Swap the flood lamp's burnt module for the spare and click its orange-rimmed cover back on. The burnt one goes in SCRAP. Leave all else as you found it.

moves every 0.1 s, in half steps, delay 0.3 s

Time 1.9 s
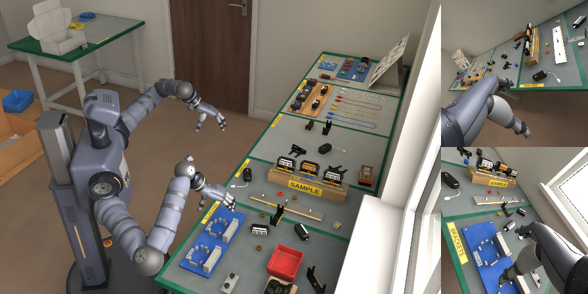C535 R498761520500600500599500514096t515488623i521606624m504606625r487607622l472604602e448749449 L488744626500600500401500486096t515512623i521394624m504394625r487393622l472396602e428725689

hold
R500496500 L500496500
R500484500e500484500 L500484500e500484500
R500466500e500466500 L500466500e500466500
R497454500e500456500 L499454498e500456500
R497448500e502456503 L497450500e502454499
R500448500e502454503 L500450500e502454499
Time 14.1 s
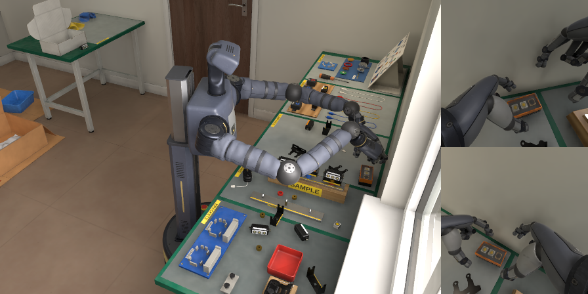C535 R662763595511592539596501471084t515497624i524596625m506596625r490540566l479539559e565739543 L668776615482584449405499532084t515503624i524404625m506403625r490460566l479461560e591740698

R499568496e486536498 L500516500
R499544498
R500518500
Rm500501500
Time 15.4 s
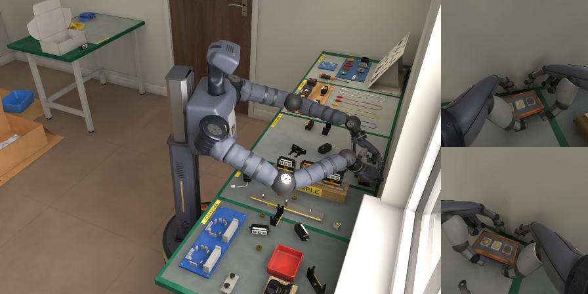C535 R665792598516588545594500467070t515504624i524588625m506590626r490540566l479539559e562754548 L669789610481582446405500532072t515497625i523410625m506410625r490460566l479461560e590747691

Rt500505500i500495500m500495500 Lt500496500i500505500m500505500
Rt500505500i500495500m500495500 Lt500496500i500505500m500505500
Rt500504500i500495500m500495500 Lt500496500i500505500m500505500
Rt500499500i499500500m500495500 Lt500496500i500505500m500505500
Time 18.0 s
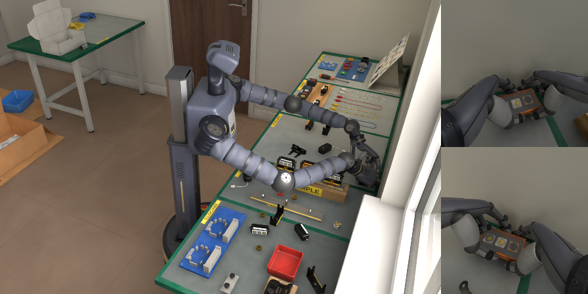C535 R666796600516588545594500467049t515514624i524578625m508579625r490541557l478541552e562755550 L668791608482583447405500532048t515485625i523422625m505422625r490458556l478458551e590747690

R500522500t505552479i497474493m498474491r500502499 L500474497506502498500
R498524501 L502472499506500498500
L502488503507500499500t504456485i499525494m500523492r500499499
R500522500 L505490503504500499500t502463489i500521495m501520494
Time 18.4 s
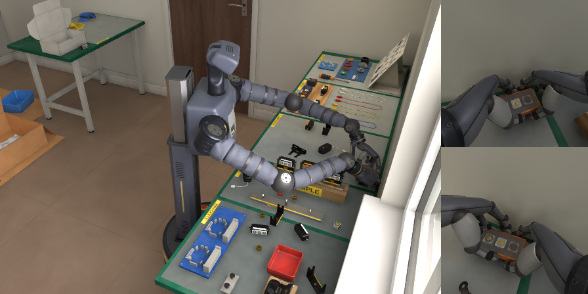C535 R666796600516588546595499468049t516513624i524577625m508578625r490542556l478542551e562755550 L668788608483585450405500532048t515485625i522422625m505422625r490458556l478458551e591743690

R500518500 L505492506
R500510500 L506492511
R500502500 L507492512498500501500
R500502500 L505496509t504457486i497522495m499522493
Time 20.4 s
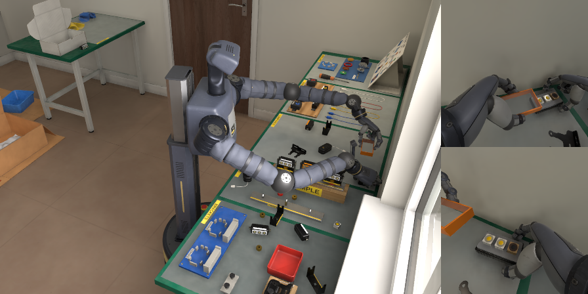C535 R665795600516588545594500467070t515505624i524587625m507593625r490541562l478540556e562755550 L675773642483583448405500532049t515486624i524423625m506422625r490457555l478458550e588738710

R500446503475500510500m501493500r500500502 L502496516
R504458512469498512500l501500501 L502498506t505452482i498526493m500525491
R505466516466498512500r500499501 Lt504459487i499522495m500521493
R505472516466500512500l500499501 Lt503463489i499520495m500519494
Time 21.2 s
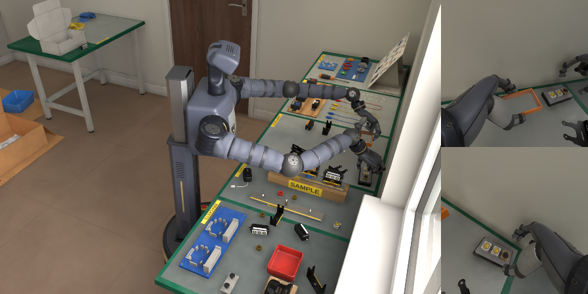C535 R666778600504599514595500468064t515507624i523586625m507587625r490540566l479539559e571736562 L677772653482582446405500532049t515486624i524423625m507422625r490457555l478458550e587738712

R500518497e499498506 L499500498t505451481i498526493m499525491
Lt505449479i497528492m499526490
hold
Lt505449480
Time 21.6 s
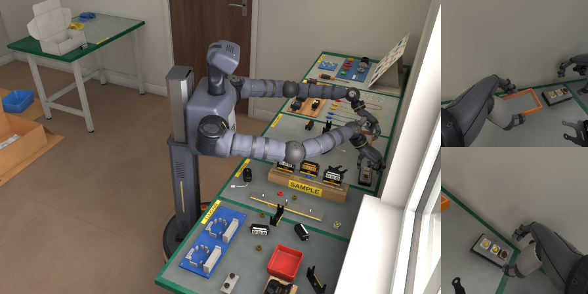C535 R666780601500600500595500468064t515507624i523586625m507587625r490540566l479539560e572733568 L677772653482582446405500532049t515486624i524423626m506423625r490457555l478458550e587738712

R498502501t500506500i500496500m500496500
R498512501t500514500i500488500m500488500e499500498 Lt505451482i498526493m500524491
R496524501i500488500m500488500e500502497 Lt503459487i499522495m500520493
R496530501t500504500i500498500m500498499e498508497 Lt503462489i499520495m500519494
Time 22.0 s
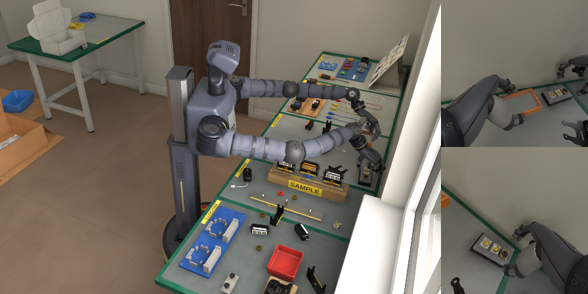C535 R666781601500600500595500468064t515507624i523586625m507587625r490540566l479539560e572733568 L677772653482582446405500532048t515486624i523423625m506423625r490457555l478458550e587738712

R496532501t501519496i499491498m499491497r500501498l500501498e500510500
R500530500t499502500i500497500m500496500r499500500l501500500
R500524500t500506500i500495500m500495500
R500514500t502520494i499487498m500488497r500500498l500500498 Lt504457486i498522495m499521493
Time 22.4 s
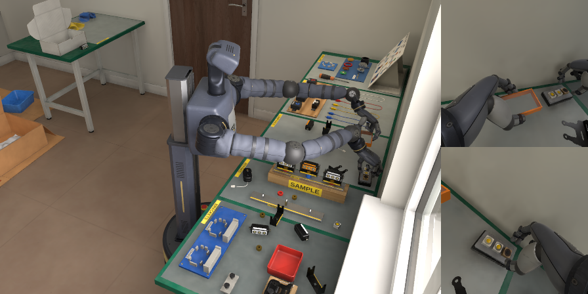C535 R665786601500600500595500468042t516520624i523576625m507577625r490540566l479539560e572734567 L677772653482582446405500532049t515486624i524423625m507423625r490457555l478458550e587739712

Rt500495501i501501500m500501501r500500501l500500501 Lt504452483i498525494m499523492
Ri501505501r500500501l500500501 Lt505448480i497527493m499526491
Rt499486502i501507501m500506502
Rt499502501i500497501m500496501
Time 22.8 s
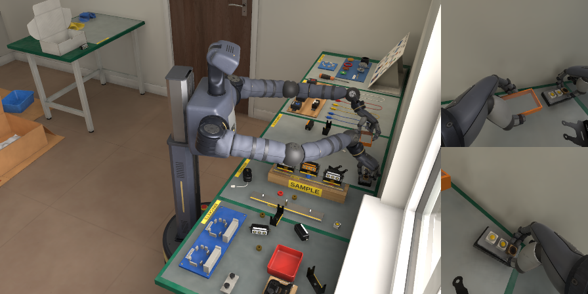C535 R665790601500600500595500468018t516533622i523566624m506567623r490540565l479539558e572736568 L677772653482582446405500532049t515486624i524423625m507423625r490457555l478458550e587739712

Rt500506500m500495500
Ri500497500m500494500
Rt500506500i500500499m500494500
Rm500494500 Lt504455484i499523494m499522492
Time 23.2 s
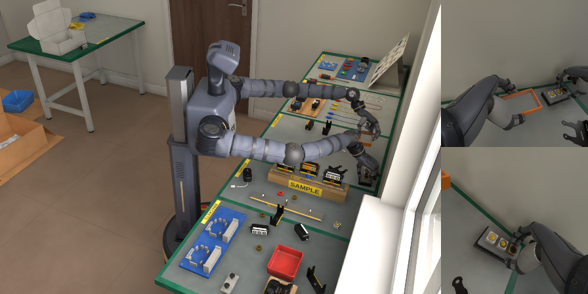C535 R665790601500600500595500468032t515524625i524571626m506569626r490540566l479539560e572735568 L677772653482582446405500532048t515486624i523423625m507423625r490457555l478458550e587739712

Rt500504500m500499499 Lt503462489i499519496m499519494
Rt500501500i500499500m500498499 Lt504459488i498521496m499520494
Rt500506498i499496499m500495498r500500499l500500499 Lt505454485i497523495m499522493
Rt501511496i499493499m499491497r500500497l501500497 Lt505450481i497526493m499525491
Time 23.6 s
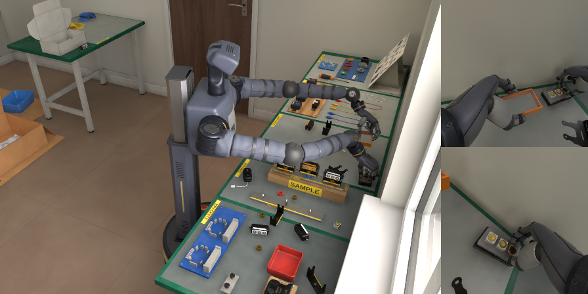C535 R665790601500600500595500468023t515530625i524571625m506564626r490540566l479539560e572735568 L677772653482582446405500532049t515486624i524423625m507423625r490457555l478458550e587739712

Rt501514495i499493498m499490496 Lt505451482i498526493m499524491
R498498501r500500497l501501497 Lt504458487i499522495m499520493
R498480501i500496499m500490496r500500497l501500497 Lt504462489i499520495m499519494
R500456500r500500497l500500498
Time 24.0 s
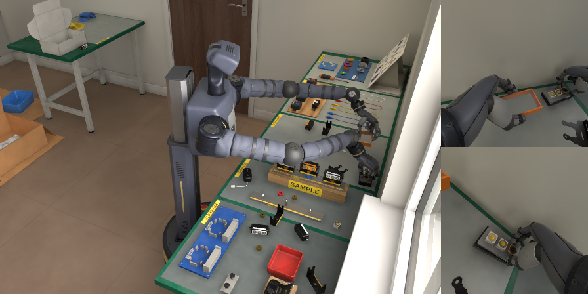C535 R665790601500600500595500468018t515532624i523566625m506564626r490540564l479539558e572736568 L677772653482582446405500532049t515486624i523423626m507423625r490457555l478458550e587739712

R500426497500498500500r500500497l500500498
R498406497500494500500r500501497l500500498 Lt504457486i497522495m499521493
R493396491500490500500 Lt504452483i497525494m499523492
R482400481500488500500r500501498l500501498e497454454 Lt505448480i497527493m499526491
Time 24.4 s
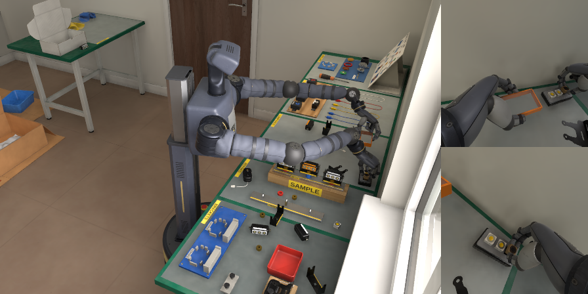C535 R665784601500600500595500468017t516532624i523566624m506564625r490540561l479539555e572732567 L677772653482582446405500532049t516487624i524423625m507423625r490457555l478458550e587739712

R463422456500488500500e486466417
R444448435501488502500e472482390
R431474422501490502500r500501499l500501499
R427492417501490502500 Lt505451482i498526493m499524491
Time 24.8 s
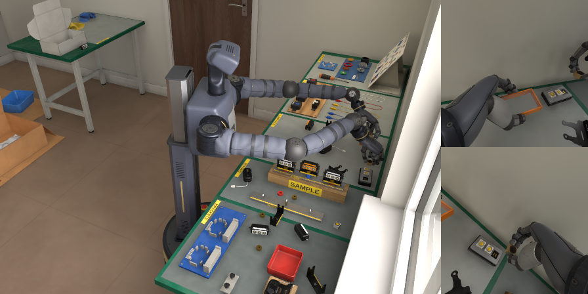C535 R662762598501600500597499475017t516532624i524565624m507564625r490541558l478540552e571722555 L677772654482582446405500532048t516486624i523423625m506423625r490457555l478458550e587738712

R426502416501490502500 Lt503458487i498521495m499520493
R425502417500490503500t500512496r499501499 Lt503462489i498520496m499518494
R425502417500490503500e429506406
R427502417500490500500e424502412 Lt504457486i498522495m500521493
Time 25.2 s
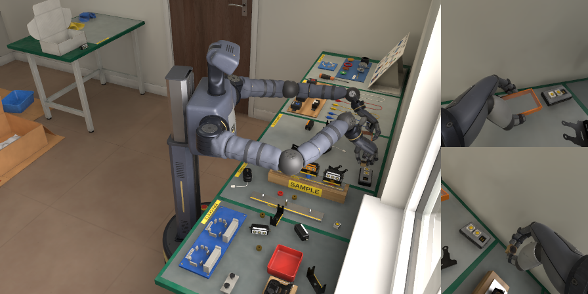C535 R648757581501600500599499483017t516532624i524565624m507564625r490542557l478541551e561724530 L677772653482582446405500532049t516486624i524423625m506423625r490457555l478458550e587738712

R427502417500490500500 Lt504452483i498525494m500523492
R427502417501490502500 Lt505448479i498528492m499526490
R427500417501492502500
R426500418500492503500 Lt505449480
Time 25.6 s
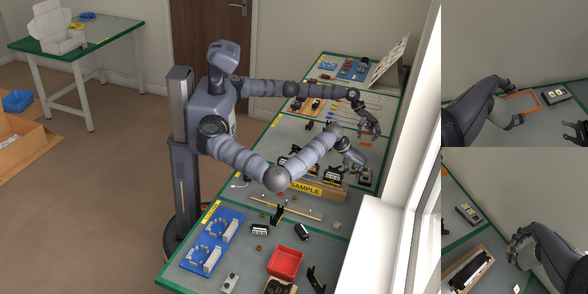C535 R631757563501600500600499490017t516532623i524565624m507564625r490542556l478541551e544725511 L677773653482582446405500532049t516486624i523423625m506423625r490457555l478458550e587739712

R426500418500490503500
R427500417500490500500
R427500417500490500500 Lt503455484i498524494m500522492
R427500417501490502500 Lt502462489i499520495m500518494
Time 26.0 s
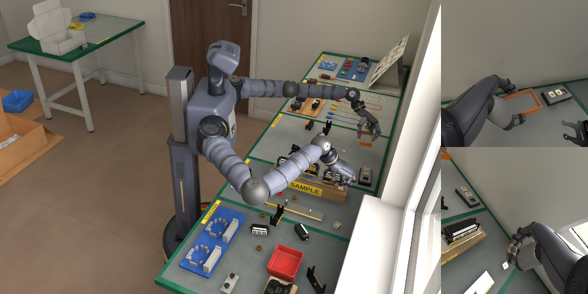C535 R615757545500600500600500497017t516532623i524565624m507564625r490542556l478541551e524726498 L677772653482582446405500532048t516486624i523423625m505423625r490457555l478458550e587739712

R429500419501490502500
R429500419500492500500
R426500418500492500500t499512497r500501500 Lt504457486i498522495m500521493
R426500418498490501500 Lt504452483i497524494m499523492
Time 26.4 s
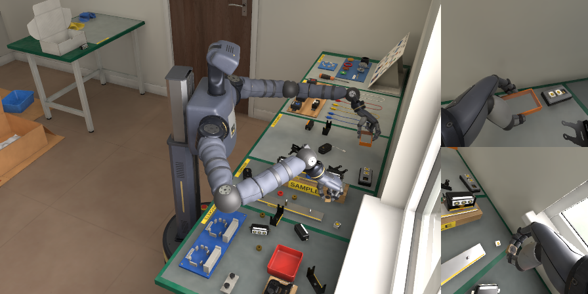C535 R599758527500600500600500505017t516532623i524565624m507564625r490542556l478541551e500724492 L677772653482582446405500532049t515487624i524423625m506423625r490457555l478458550e587739712

R427500417498490501500 Lt505448480i497527493m499526491
R429500419501490502500
R429500419501490502500
R429506419500490500500e437492514
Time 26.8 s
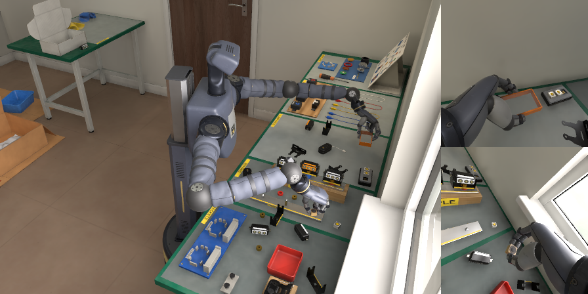C535 R583758509500600499599500512018t515532624i523565624m506564625r490543556l478541551e479720492 L677772653482582446405500532049t515486624i523423625m506423625r490457555l478458550e587739712

R432526424500488500500 Lt505451482i498525493m499524491
R442548433500488500500 Lt504458487i498521495m499520493
R462574458498490501500 Lt503462489i498519496m499518494
R484586482498490501500
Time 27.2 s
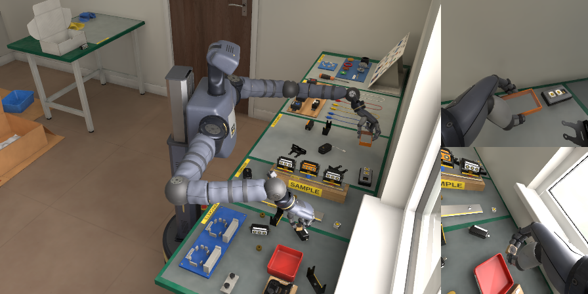C535 R567759491501600500598499519017t515532624i523565624m506564625r490543556l478541551e465718495 L677772653482582446405500532048t515486624i524423625m507423625r490457555l478458550e587738712

R496574495498492501500 Lt504459488i498521495m500520494
R500550500500496500500 Lt504454484i498523494m500522492
R498526501500498500500 Lt505450481i498526493m499524491
Lt506448480i498527493m498526491
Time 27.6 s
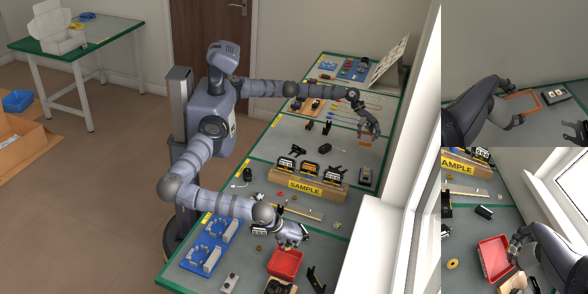C535 R560775483500600500596500527017t515532624i523565624m506564625r490543556l478541551e463717496 L677772653482582446405500532049t515486624i523423625m506423625r490457555l478458550e587739712

hold
hold
Lt505451482i497525493m500524491
R501500502 Lt504458487i498521495m500520493
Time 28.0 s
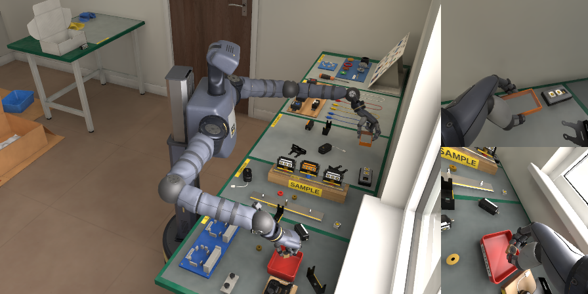C535 R560780483500600500596500528017t515532624i523565624m506564625r490543556l478541551e463717496 L677772653482582446405500532048t515486624i524423625m506423625r490457555l478458550e587738712

R501512502 Lt503461489i498519496m500518494
R502528503
R502544503 Lt504459488i498521496m499520494
R501552502 Lt505454484i498523494m499522492
R498544501 Lt505450481i498526493m499524491
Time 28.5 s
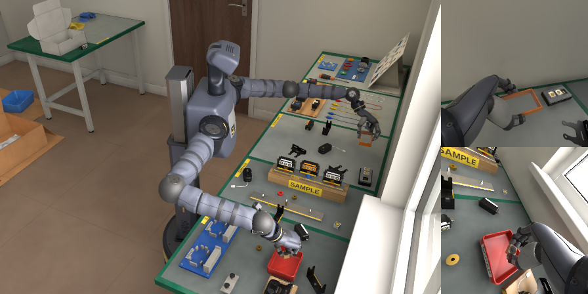C535 R561783484500600500596500528017t515532624i523565624m506564625r490543556l478541551e464718495 L677772653482582446405500532049t515487624i523423625m507423625r490457555l478458550e587738712

R498532501 Lt506448479i498527492m499526490
R500522500
R500516500
R500508500
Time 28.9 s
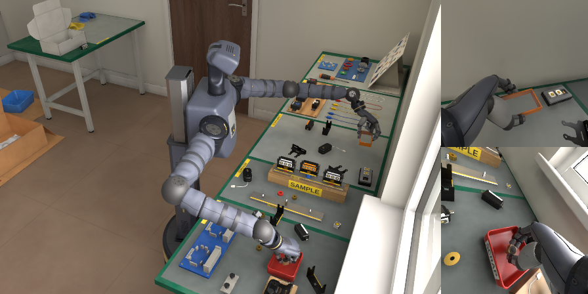C535 R561792484500600500596500528017t515532624i523565624m506564625r490543556l478541551e466718495 L677772653482582446405500532048t515486624i524423625m506423625r490457555l478458550e587738712

Lt504454484i497523494m499522492
Lt503462489i498519495m500518494
hold
R500500500t499509497m500493498 Li499520496
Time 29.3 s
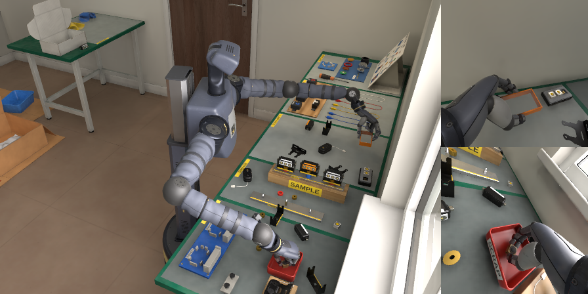C535 R561794484500600500596500528017t515532624i523565624m506564625r490543556l478541551e467719494 L677772653482582446405500532048t515486624i524423625m506423625r490457555l478458550e587738712

Rt500503499i500499500m500498499 Lt504459488i498521496m499520494
Rt500499500i500501500m500501500 Lt505455485i497524495m499522493
Rt500498500i500503500m500502500 Lt505450481i497526493m499525491
Rt500497500i500504500m500503500 Lt505448479i497528492m499526490
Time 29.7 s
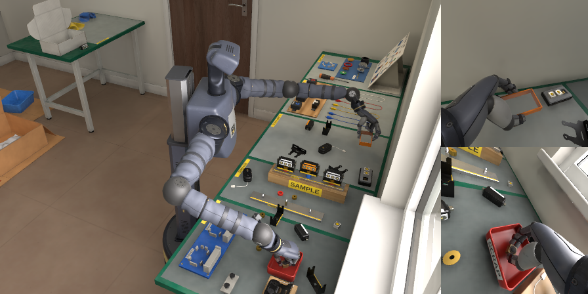C535 R561794484500600500596500528018t515531624i524565624m507564625r490543556l478541551e467719494 L677772653482582446405500532049t515486624i524423625m507423625r490457555l478458550e587738712

Rt500496500i500505500m500504500
Rt500492500i500506501m500507500r500498503l500500503
Ri500503501r500497504l500499503
Rr500498506l501497504 Lt505451482i498526493m498524491
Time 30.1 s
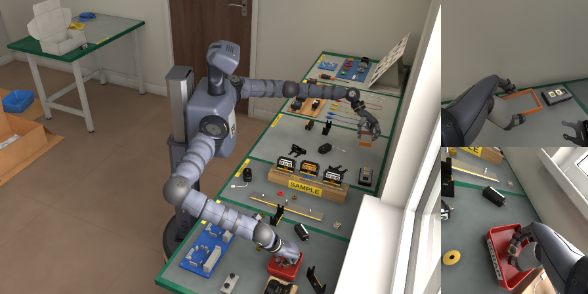C535 R561794484500600500596500528026t515528624i524569624m507568625r490543556l478541551e467719494 L677772653482582446405500532048t515486624i523423625m507423625r490457555l478458550e587739712

Rl501498505 Lt504459487i499522494m499520493
R500496500l500500503 Lt504462489i499520495m499519494
R500480500r500500502l500501503
R500458500500498500500r500500502l501500502 Li498520496
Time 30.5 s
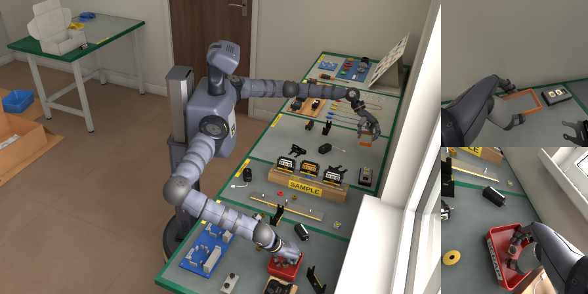C535 R561794484500600500596500528036t515522624i524573625m507573626r490540562l478539556e467719494 L677772653482582446405500532049t515486624i523423625m506423625r490457555l478458550e587739712

R498430501499494498500r500500502 Lt503459488i498521495m500520494
R505412506499490498500r500500502 Lt504454485i498524494m500522493
R529420528497486500500 Lt504450481i498526493m499524491
R558444548496482498500 Lt505448480i498527493m499525491
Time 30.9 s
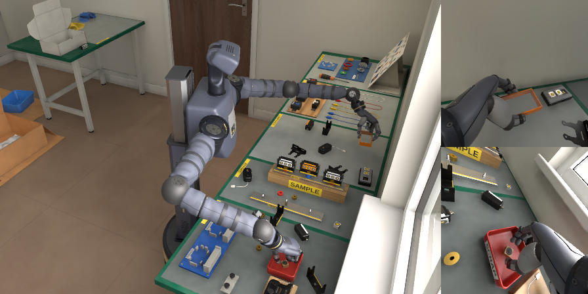C535 R561785484501600500595500530037t515521624i524572625m507573626r490540565l479539559e465718495 L677772653482582446405500532049t516486624i523423625m506423625r490457555l478458550e587738712

R577472562496480498500
R582490568496480498500
R584496571498482497500
R584498571498484497500 Lt504454484i497523494m498522492
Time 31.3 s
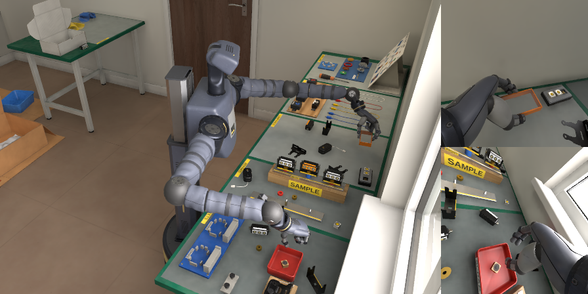C535 R572773493502600497591500542037t515521624i524572625m507573626r490540566l479539559e472719493 L677772653482582446405500532048t516486624i524423625m507423625r490457555l478458550e587739712

R583500570496484498500 Lt503462489i497519495m498518494
R583500570496484498500e591512500
R584500571498484497500 Lt503459488i498521495m499520494
R584500571498482497500 Lt504454485i498523495m499522493
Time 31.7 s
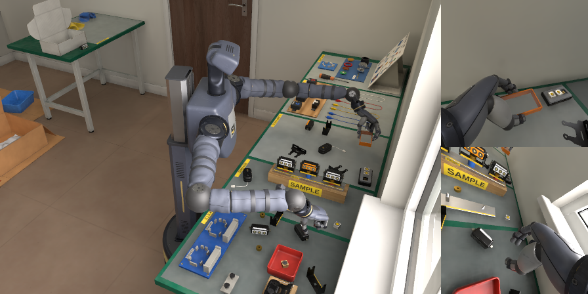C535 R590772508504600495584500554037t515521624i524572625m507573626r490540566l479539559e491724491 L677772653482582446405500532049t516487624i524423625m507423625r490457555l478458550e587738712

R581504571498480497500 Lt505450481i498526493m499524491
R578512566495480497500 Lt505448480i498527493m499525491
R563534555495482497500
R544556539498486497500
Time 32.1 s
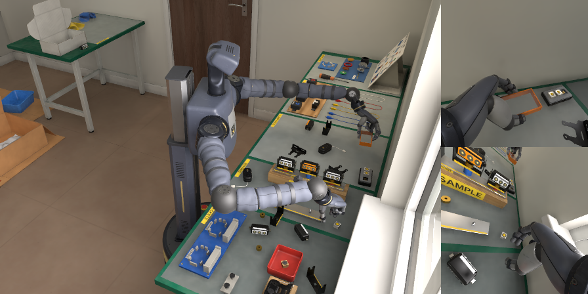C535 R609773524506600493576500565037t515521624i524572625m507573626r490540566l479539559e512727494 L677772653482582446405500532049t516486624i523423625m506423625r490457555l478458550e587739712

R522558518499490498500
R505544503
R497522500
R498506501
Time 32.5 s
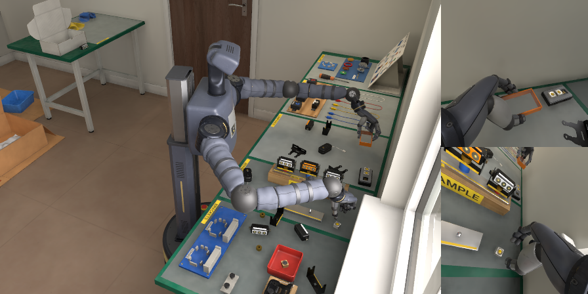C535 R619783533508599492568501573037t515521624i524572625m507573626r490540566l479539559e524731499 L677773654482582446405500532048t516486624i524423625m506423625r490457555l478458550e587739712

hold
hold
R498512501e500498500
R498526501e501504502
